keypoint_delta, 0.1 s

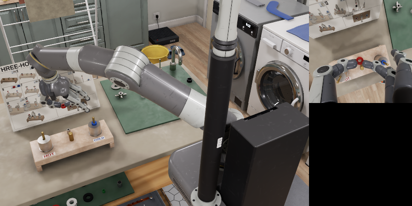R -389 855 1100, 3 96 28, 100 -6 7, 12, tips 0 -20 159, 30 95 176, 0 15 161, -30 95 176. Base. Camera 1054, -1 61 79, 100 2 0

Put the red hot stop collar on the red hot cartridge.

R472503453513500501489501499t500512493i500500500m500482490r500500500 B500500500
